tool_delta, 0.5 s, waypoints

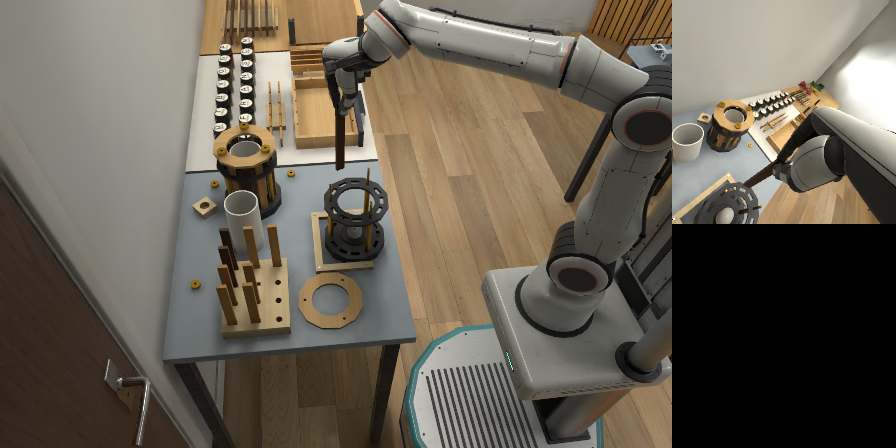R 13 709 921, -2 100 4, -46 -5 89, 0, tips 21 55 176, 23 80 178, 9 64 89, -15 61 79, -31 60 72. Base. Camera 1950, 0 77 64, 100 0 0

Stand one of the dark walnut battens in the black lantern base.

R490502545500500499500t502511497i502489496m500500500r500501500l501499500 B500500500
